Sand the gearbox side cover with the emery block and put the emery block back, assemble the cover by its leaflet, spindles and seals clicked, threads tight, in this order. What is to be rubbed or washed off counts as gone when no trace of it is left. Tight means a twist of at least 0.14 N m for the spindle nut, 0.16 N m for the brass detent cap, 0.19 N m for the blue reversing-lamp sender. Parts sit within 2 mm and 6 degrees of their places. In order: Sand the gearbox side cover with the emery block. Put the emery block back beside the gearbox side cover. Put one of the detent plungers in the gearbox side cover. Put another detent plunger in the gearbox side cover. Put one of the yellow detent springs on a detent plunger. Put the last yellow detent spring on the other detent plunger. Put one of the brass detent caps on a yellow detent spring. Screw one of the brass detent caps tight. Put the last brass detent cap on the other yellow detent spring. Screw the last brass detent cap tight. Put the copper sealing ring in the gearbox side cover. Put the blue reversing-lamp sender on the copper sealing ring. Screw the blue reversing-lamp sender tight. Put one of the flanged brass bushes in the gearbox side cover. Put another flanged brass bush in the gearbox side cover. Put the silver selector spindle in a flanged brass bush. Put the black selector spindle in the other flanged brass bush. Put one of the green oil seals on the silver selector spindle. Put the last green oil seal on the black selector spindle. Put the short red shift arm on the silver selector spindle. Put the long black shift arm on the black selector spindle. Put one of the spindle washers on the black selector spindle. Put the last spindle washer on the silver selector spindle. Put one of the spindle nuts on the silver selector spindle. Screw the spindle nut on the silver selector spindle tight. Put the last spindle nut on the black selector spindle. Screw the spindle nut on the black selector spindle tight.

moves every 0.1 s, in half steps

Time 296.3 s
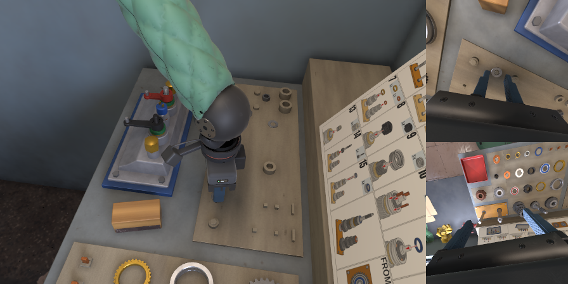C549 R477551199500600500506500600110e429511083 L505641342500600500490500599032e427492384

L499520498500478500500e532516479
L497522500500484500500e532516479
L496520498500492500500e527520485
hold
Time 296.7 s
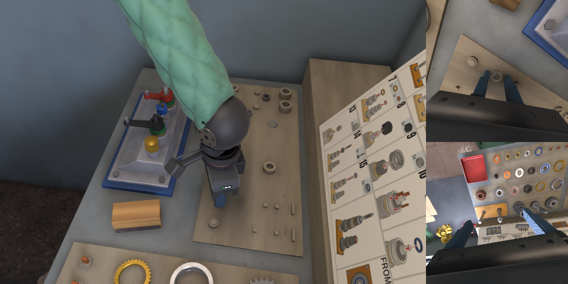C549 R477551199500600500506500600110e429511083 L504646342500600500479500598032e431494382

L496500498
hold
hold
L499496498500500500494
hold
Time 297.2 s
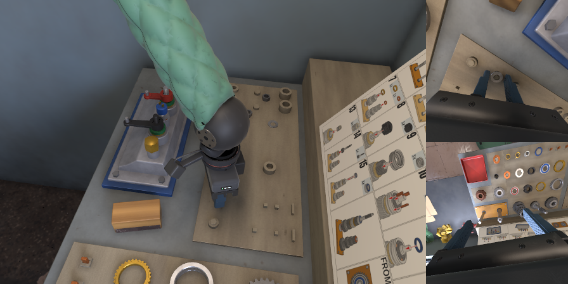C549 R477551199500600500506500600110e429511083 L504646342500600500480500598032e431494382

hold
hold
hold
hold
L497496500502500499494
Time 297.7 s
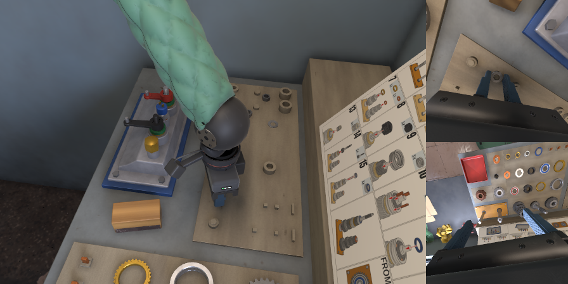C549 R477551199500600500506500600110e429511083 L504646342500600500480500598026e431494382

hold
L497496497500500500494
hold
hold
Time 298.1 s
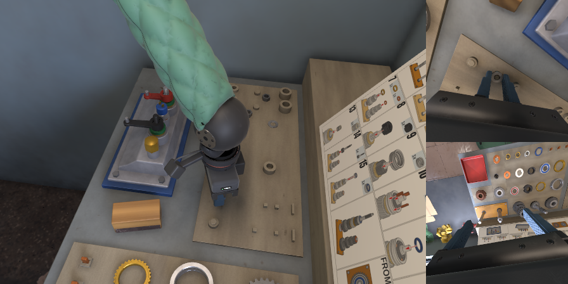C549 R477551199500600500506500600110e429511083 L504646342500600500480500598023e431494382

L497486500
L496472501
L483450511500494500500
L469432526500486500500
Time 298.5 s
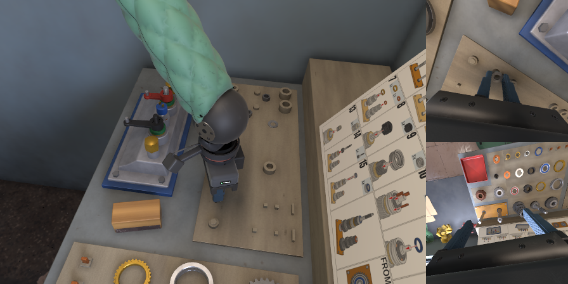C549 R477551199500600500506500600110e429511083 L503641343500600500478500598023e427491384

L456426537500480500500
L446428545500476500500e439462527
L443430550501474502500
L443432550501474502500
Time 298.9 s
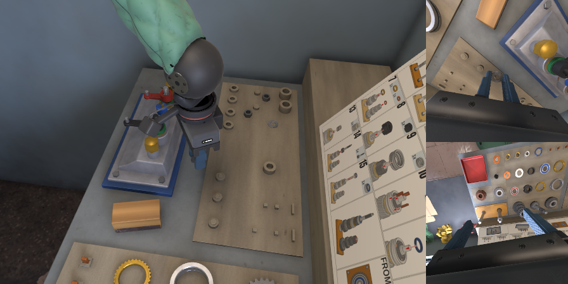C549 R476551199500600500506500600110e429511083 L494627351501600499464501593023e410481391

L442432552501472502500
L442430552501472502500
L440430553501472502500e426466515
L442436552501474502500e431466508
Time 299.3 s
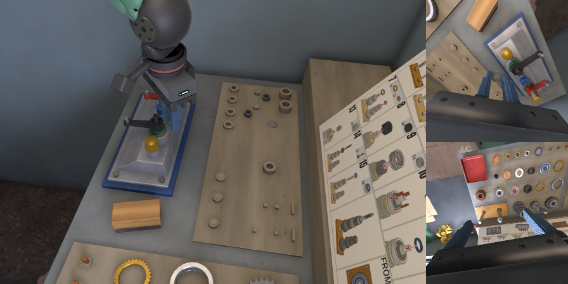C549 R477551199500600500506500600110e429511083 L480612364501600499443501582023e390472398

L451470541501478502500
L463506531501482502500
L480526517
L492526506
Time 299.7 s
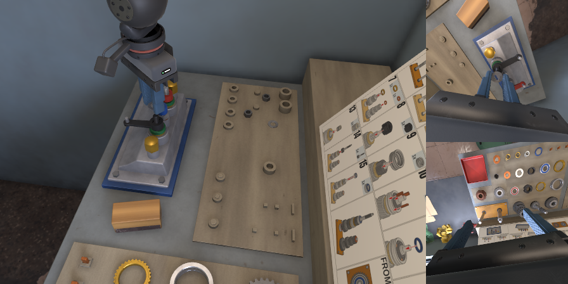C549 R477551199500600500506500600110e429511083 L473611371500600500434500575023e383470399

L498514501502500499500
hold
hold
hold
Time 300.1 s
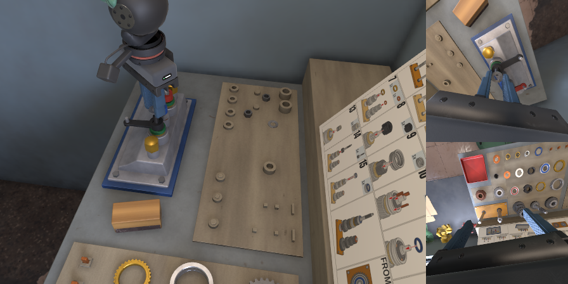C549 R477551199500600500506500600110e429511083 L473613371500600500434500575023e383471399

hold
hold
hold
hold
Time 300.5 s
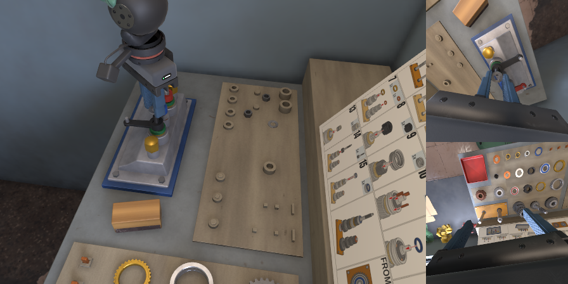C549 R477551199500600500506500600110e429511083 L473613371500600500434500575023e384471399

L497508497
L497520497
L497524497
L499520498e530516498
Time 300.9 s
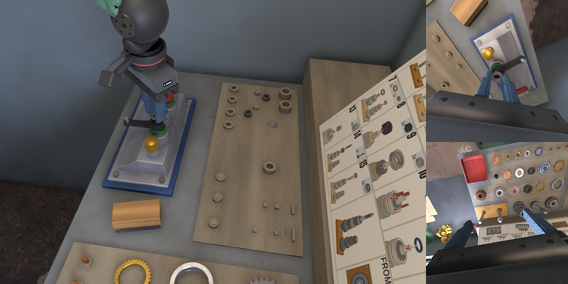C549 R477551199500600500506500600110e429511083 L473617371500600500434500575024e386473399

L497516500e529514497
L499516498
L497508497
hold
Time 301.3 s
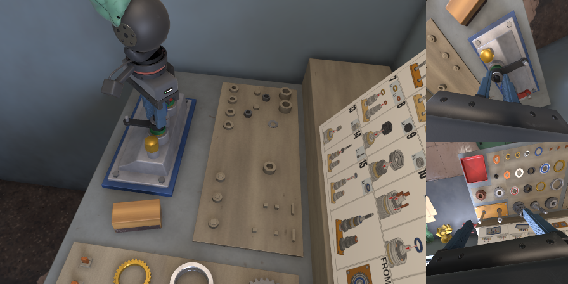C549 R477551199500600500506500600110e429511083 L473621371500600500434500575023e388474399

hold
L499498498500500500513
hold
hold
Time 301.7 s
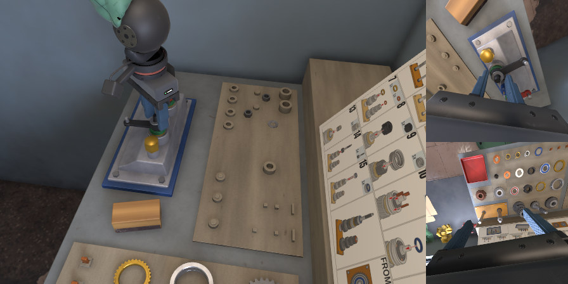C549 R477551199500600500506500600110e429511083 L473621371500600500433500575036e389474399

hold
L496494498
hold
hold
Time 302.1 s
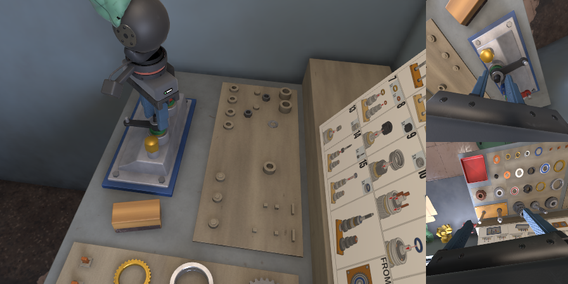C549 R477551199500600500506500600110e429511083 L473621371500600500434500575036e388474399

hold
hold
L499470498
L502446499500498500500
L518438506500492500500
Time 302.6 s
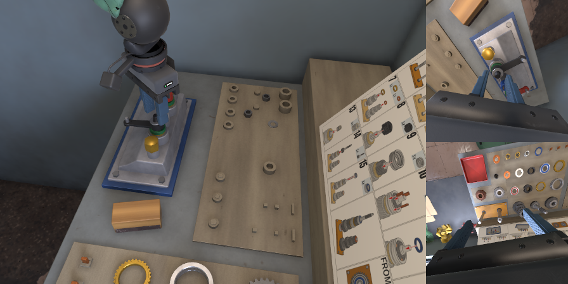C549 R477551199500600500506500600110e429511083 L473616371500600500433500574036e385472399

L543448517500486500500e519500492
L570484525500480500500e555518488
L584522529500476500500e583540487
L591542531500474500500e593552487
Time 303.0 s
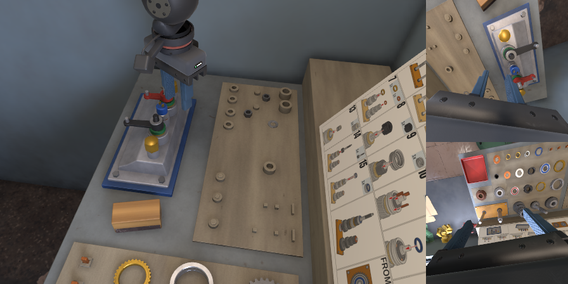C549 R477551199500600500506500600110e429511083 L487612376500600500423500564036e392474397

L589542532502472499500e594554484
L587540532502472499500e593554480
L587538532500472497500e594560476
L588540530500474497500e593564471
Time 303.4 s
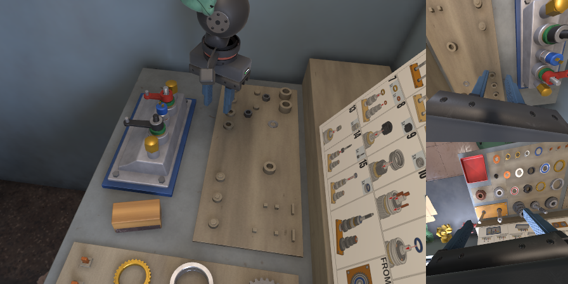C549 R477551199500600500506500600110e429511082 L504621383499600500413499549036e409484394

L589542532500474497500e594570468
L589542532502472499500
L591542533502472499500
L585538530500474497500
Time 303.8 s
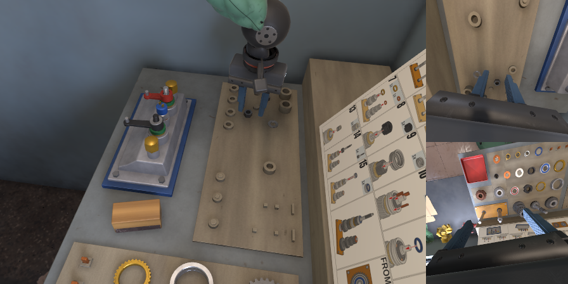C549 R477551199500600500506500600110e429511083 L526632391499600500404499528036e426497388

L577534527500476497500
L556524521500482497500
L536514512502490499500
L514502504502496499500
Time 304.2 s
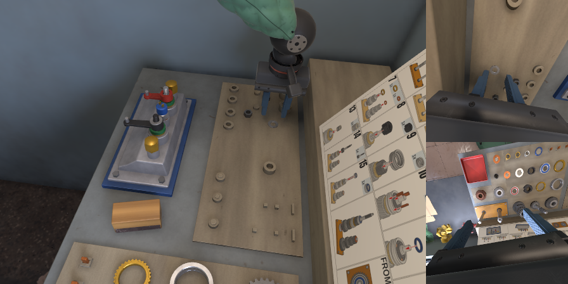C549 R477551199500600500506500600110e429511082 L539638396499600500401499515036e436508384

L503496497
hold
hold
hold
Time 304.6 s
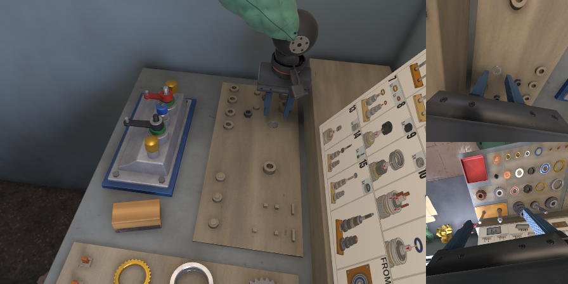C549 R477551199500600500506500600110e429511082 L540638396500600500401500515036e436509383

L498520501e526530484
L498540501e537536472
L497538500e548528457
L493526495500500500500e560508431
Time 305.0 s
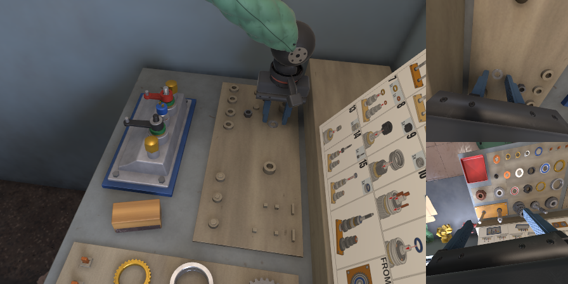C549 R477551199500600500506500600110e429511082 L540646396500600500401500515036e441511380

L496514495e574492396
L499502498502500499500e562500412
L500498500502500499500e535518458
L495498504
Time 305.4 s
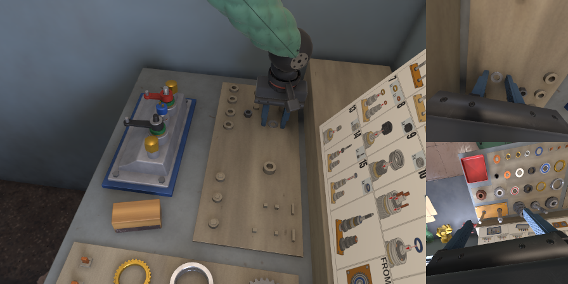C549 R477551198500600500506500600110e429511082 L540648396500600500401500514036e450506365

hold
hold
hold
L497496497502500499494
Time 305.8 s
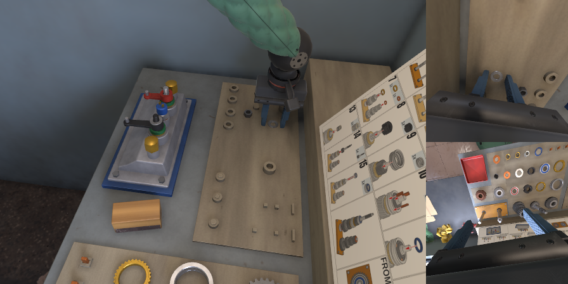C549 R477551199500600500506500600110e429511083 L540648396500600500401500514036e450506365

hold
L499496498500500500494
L499496498
L499496498500500500494
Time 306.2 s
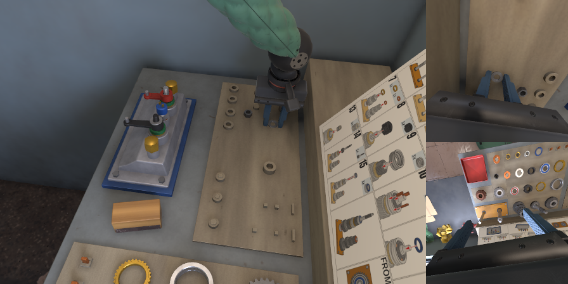C549 R477551199500600500506500600110e429511083 L540648396500600500401500514026e450506365

hold
L499492498500500500494
L499484498
L487470497e492504515
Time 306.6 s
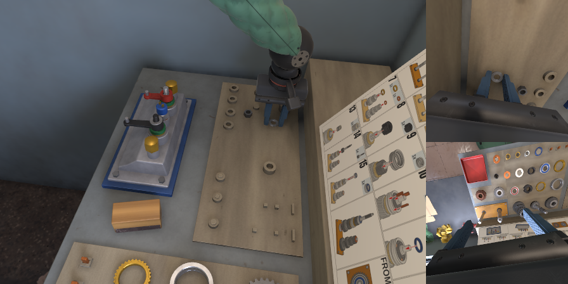C549 R477551199500600500506500600110e429511082 L540646396500600500401500514025e450506365

L456458498500496500500e462480542
L428448498500494500500e439464561
L414442497500494500500e426460567
L408442493500494500500e419466571
